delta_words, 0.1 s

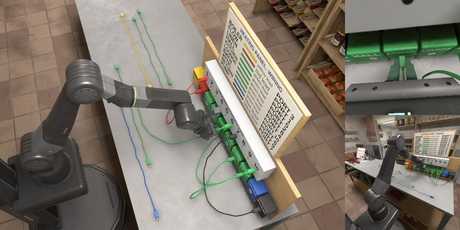R 175 1084 590, 58 79 21, 33 0 -94, 13. Base. Camera 1178, 0 85 52, 100 0 0

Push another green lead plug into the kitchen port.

R right 1 tipaway 0 open 13 B500500500
